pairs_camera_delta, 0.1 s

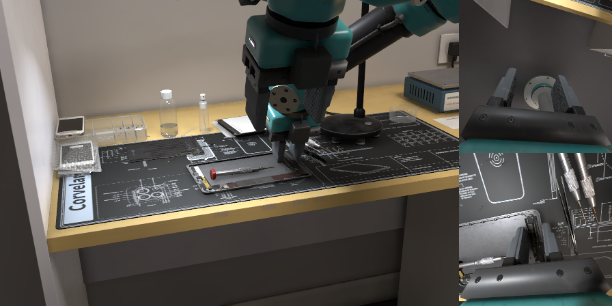R 109 -4 1020, -6 76 65, 96 -14 25, 25. L 62 -49 588, -7 75 65, 95 -14 27, 58. Camera 393, -4 -93 -37

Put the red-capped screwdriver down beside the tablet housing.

R: position x=+0 y=+0 z=+0 rotation rx=+0.1 ry=+0.1 rz=+0.0 grip=+15 | L: position x=+0 y=+0 z=+0
